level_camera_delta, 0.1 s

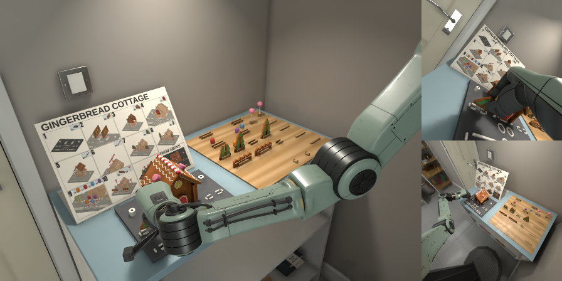R -173 562 588, -16 88 44, -40 -46 79, 0, tips 20 46 149, 22 65 151, 8 54 76, -13 52 67. Camera 631, -2 50 87, 100 4 0

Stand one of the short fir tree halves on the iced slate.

R501504500503498501500t503511497i502489496m500499500r500500500
